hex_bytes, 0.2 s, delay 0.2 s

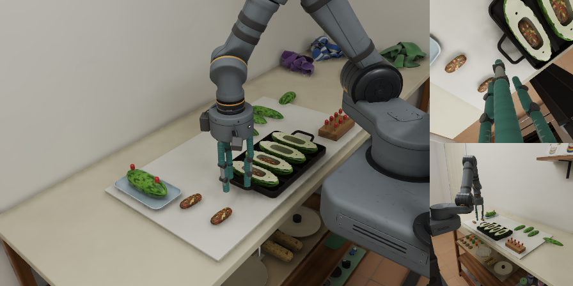R 14 589 813, 1 100 1, 67 -1 74, 48. Base. Camera 671, -3 51 86, 100 6 0

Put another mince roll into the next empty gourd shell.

7B06E68358067EB9EDA04800800800
